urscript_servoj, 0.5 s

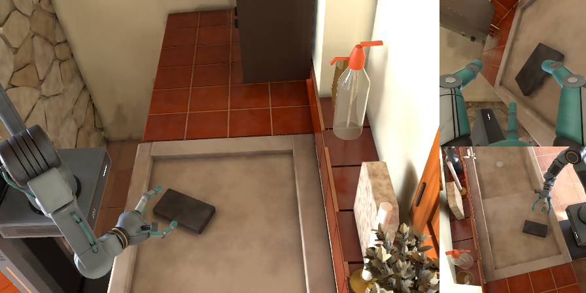R joints 52 43 128 -92 -85 -147, 403 -95 1004, 43 82 -38, -18 -33 -93, 112, tips 0 -65 148, 55 32 148, -55 31 148. Torso joints 578. Camera 719 -828 2044, -10 68 -73, 99 3 -11
servoj([0.9089, 0.7558, 2.2338, -1.6141, -1.4818, -2.5609])
rq_move(55)
set_thumb([0.000, -0.065, 0.148])
set_index([0.055, 0.032, 0.148])
set_middle([-0.055, 0.031, 0.148])
set_torso([0.578])

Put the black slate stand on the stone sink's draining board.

servoj([0.9086, 0.7511, 2.2316, -1.6130, -1.4941, -2.5487])
rq_move(0)
set_thumb([0.000, -0.080, 0.146])
set_index([0.068, 0.039, 0.147])
set_middle([-0.068, 0.039, 0.147])
